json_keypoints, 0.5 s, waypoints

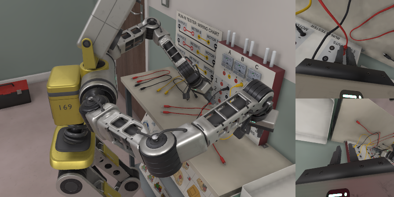R 522 -300 234, 29 37 -88, -79 61 0, 23. L 545 137 74, 61 -3 -79, -29 92 -26, 10. Base. Camera 111 -972 798, 10 85 -52, 99 -13 -1
{"right": {"points": [487.6, -344.1, 339.8, 539.6, -313.1, 233.9, 505.2, -286.5, 233.8]}, "left": {"points": [472.0, 140.7, 168.7, 540.9, 150.6, 69.7, 549.6, 122.5, 77.7]}, "base": [0.0, 0.0, 0.000]}

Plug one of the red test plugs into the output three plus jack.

{"right": {"points": [487.5, -344.3, 339.9, 539.5, -313.2, 234.0, 505.1, -286.6, 233.9]}, "left": {"points": [476.5, 141.7, 169.0, 547.1, 146.6, 71.5, 552.8, 128.2, 76.7]}, "base": [0.2, 0.1, 0.000]}
